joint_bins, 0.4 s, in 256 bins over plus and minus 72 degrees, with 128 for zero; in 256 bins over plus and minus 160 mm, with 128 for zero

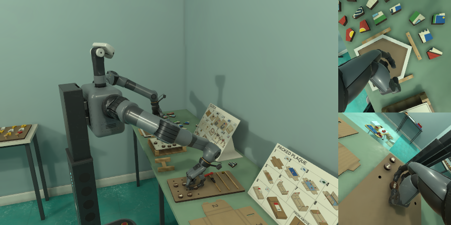R joints 38 77 -67 93 102 -90 -146, 384 -429 11, 1 0 -100, -97 25 -1, 11, tips 17 26 108, 26 64 109, 6 44 74, -13 40 66. L joints 72 77 -94 90 102 -53 111, 601 355 108, 8 -70 -71, -8 -71 70, 14, tips 17 -25 107, 26 -68 109, 6 -44 74, -13 -40 67. Torso joints 705. Base. Camera -291 -1381 830, 46 83 -32, 87 -49 -2

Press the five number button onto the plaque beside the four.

130 136 132 138 133 124 132 0 128 130 127 128 126 127 128 128 126 128 128 126 128 128 128 128 128 128 128 37 128 128 128 128 128 128 128 128 128 128 128 128 128 128 128 128
